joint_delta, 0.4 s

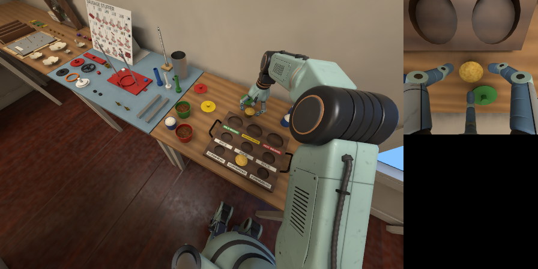R joints -23 44 62 -5 66 -35, 566 243 58, -1 -1 -100, 51 86 -1, 73, tips 0 -44 146, 39 23 146, -38 22 146. Torso joints 203. Base. Camera 33 242 613, 42 24 -88, 50 -87 0

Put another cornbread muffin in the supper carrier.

R501516510499474501501t500499500i500500500m500500500 B500500500
